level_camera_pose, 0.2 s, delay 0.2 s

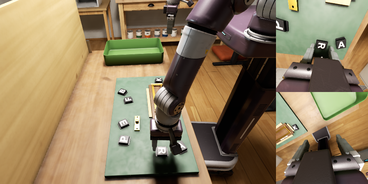R 172 330 918, -1 100 1, 28 0 96, 94. L 69 518 300, -1 100 0, 100 1 -3, 50. Base. Camera 1431, -2 66 75, 100 4 0
R543582479499600501528500596094 L517630325499600500600501497050 B500500500

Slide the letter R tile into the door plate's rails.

hold
